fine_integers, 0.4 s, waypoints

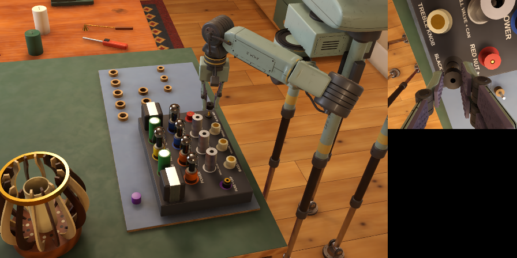R 510 73 116, 0 0 -100, 97 -26 0, 22. Base. Camera 881 1125 952, -22 -73 -65, -97 24 6
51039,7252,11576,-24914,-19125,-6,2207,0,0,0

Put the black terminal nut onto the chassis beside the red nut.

50999,7143,10587,-24929,-19113,-7,20,-14,-10,1
